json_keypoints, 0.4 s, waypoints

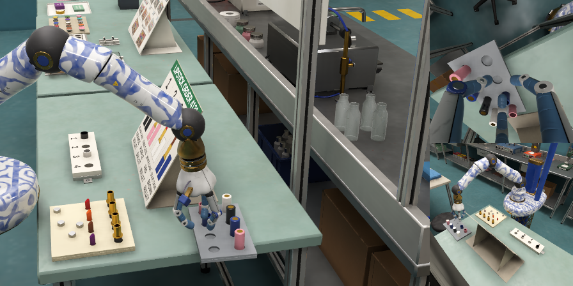R 600 -204 67, 12 2 -99, -52 85 -5, 37, tips 0 -26 147, 23 13 146, -22 15 147. Base. Camera 315 -1475 883, 22 88 -43, 97 -24 0
{"arm": {"points": [585.2, -206.0, 185.8, 614.8, -227.9, 68.1, 584.8, -179.2, 65.4], "thumb": [0.0, -26.5, 146.7], "index": [22.8, 13.2, 146.3], "middle": [-22.3, 15.3, 146.8]}, "base": [0.0, 0.0, 0.000]}

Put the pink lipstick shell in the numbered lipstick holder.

{"arm": {"points": [625.9, -93.0, 198.5, 639.7, -117.0, 78.4, 612.8, -67.1, 78.7], "thumb": [0.0, -26.4, 147.0], "index": [23.6, 13.5, 146.8], "middle": [-22.2, 13.7, 147.0]}}
